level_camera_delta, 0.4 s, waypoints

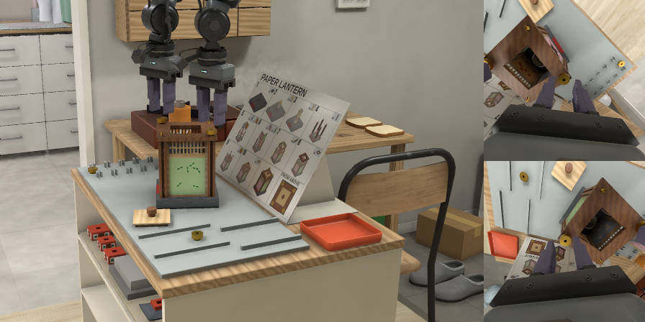R -61 379 1485, 0 100 0, -78 0 62, 35. L -184 379 1585, 0 100 0, -79 0 62, 35. Base. Camera 1362, 0 31 95, 100 -2 0

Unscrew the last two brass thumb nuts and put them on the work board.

R499527502500502500500 L501526500500503500500 B500500500
